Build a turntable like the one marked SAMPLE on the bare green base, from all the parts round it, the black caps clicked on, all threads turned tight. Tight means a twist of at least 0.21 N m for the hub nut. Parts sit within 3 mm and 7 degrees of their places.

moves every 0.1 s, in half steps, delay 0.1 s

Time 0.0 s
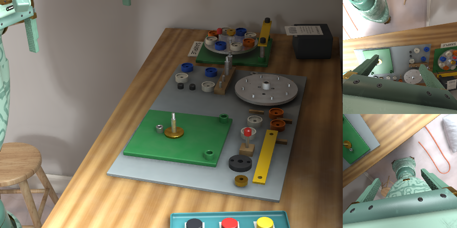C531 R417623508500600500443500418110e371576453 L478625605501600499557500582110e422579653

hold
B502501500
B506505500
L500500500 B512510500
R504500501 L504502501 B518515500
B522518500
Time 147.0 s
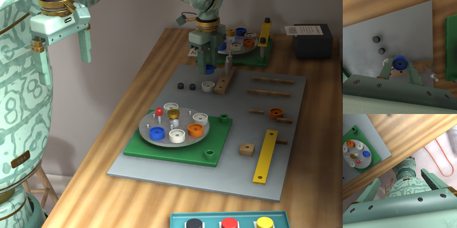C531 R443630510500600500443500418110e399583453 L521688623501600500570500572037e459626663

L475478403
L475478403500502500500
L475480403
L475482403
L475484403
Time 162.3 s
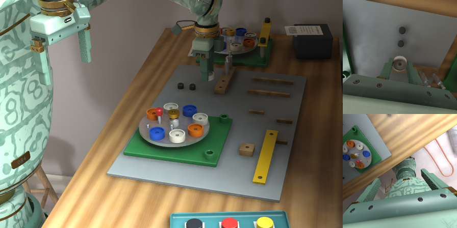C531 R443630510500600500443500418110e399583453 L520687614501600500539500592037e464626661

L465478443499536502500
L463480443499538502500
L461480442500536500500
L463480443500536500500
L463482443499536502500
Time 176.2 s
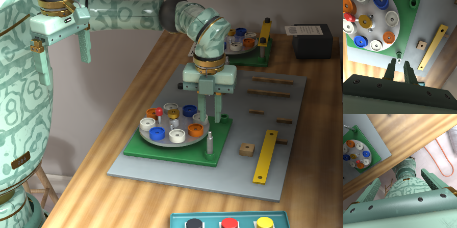C531 R443630510500600500443500418110e399583453 L517671529500600499597499475026e499633598

L518494606
L518498608502500501500
L518500606
L519502604
L519502604
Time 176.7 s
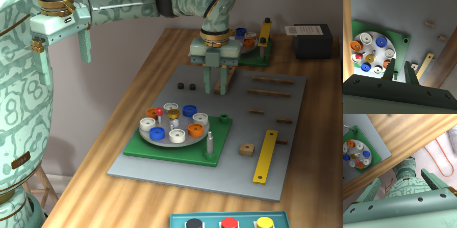C531 R443630510500600500443500418110e399583453 L522669557500600499597500475026e494632622

L518502606
L518504606
L517506603
L519506604
L519504604
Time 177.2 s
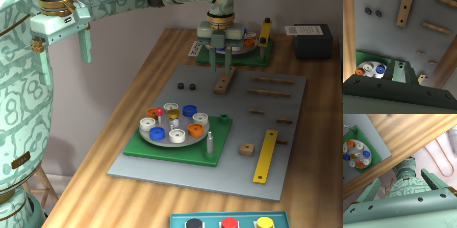C531 R443630510500600500443500418110e399583453 L528670586500600499597500475026e484632642

L518506606
L519508604
L517510601
L517512597
L514512586
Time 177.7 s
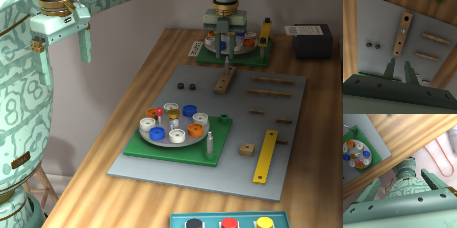C531 R443630510500600500443500418110e399583453 L533673614500600499597500475026e473629654

L511514568
L509516547
L506514529
hold
hold
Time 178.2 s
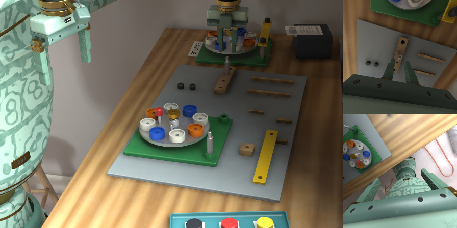C531 R443630510500600500443500418110e399583453 L536677631500600500597500475026e468628658

hold
hold
hold
L498500499
L499500498
hold
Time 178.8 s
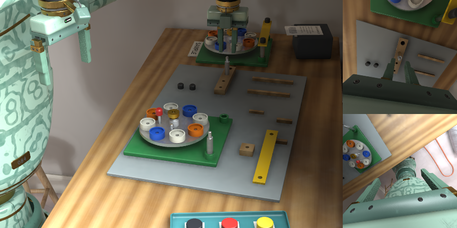C531 R443630510500600500443500418110e399583453 L536677631500600500597500475026e468628658

hold
hold
L498512501
L498526501
L499536502
L500538500
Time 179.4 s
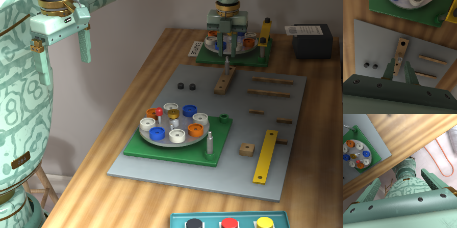C531 R443630510500600500443500418110e399583453 L536681631500600500597500475026e468628658

L500532500
L498526499
L498516499
L498510499
hold
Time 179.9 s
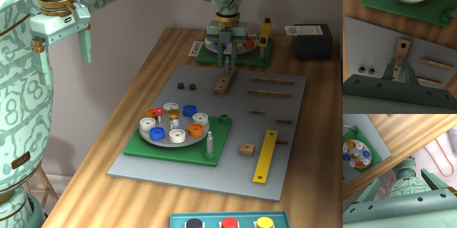C531 R443630510500600500443500418110e399583453 L536688631500600500597500475026e468628658

hold
hold
L500500500500500500482
hold
hold
hold
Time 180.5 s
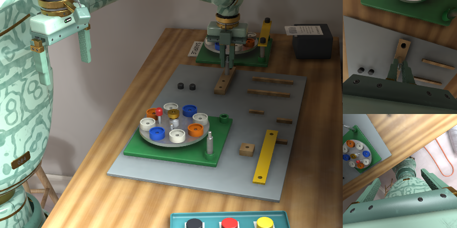C531 R443630510500600500443500418110e399583453 L536689631500600500597500475013e468629658

L499486502
L499464502
L496448486
L493444460
L492454431
